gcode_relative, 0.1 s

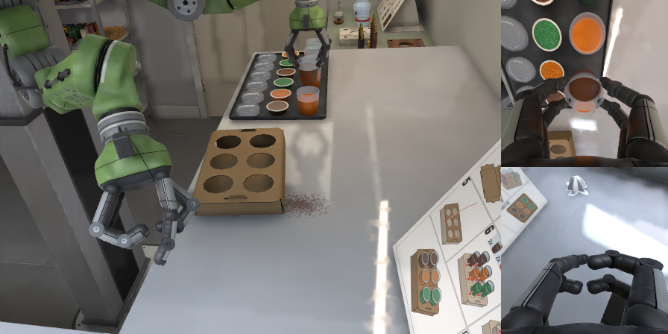R 411 -528 181, 35 -61 -71, -87 -50 0, 0, tips 0 0 147, 18 11 108, -18 11 108, -18 -11 108. L 544 268 120, 1 0 -100, 100 1 1, 43, tips 19 29 146, 18 -30 146, -18 -30 146, -18 30 146. Base. Camera 618 -856 545, -20 80 -56, 98 17 -9

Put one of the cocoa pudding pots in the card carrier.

T2 G91 G1 X-8.5 Y-15.5 Z6.5 A-0.1 B0.0 C0.3 S28.5
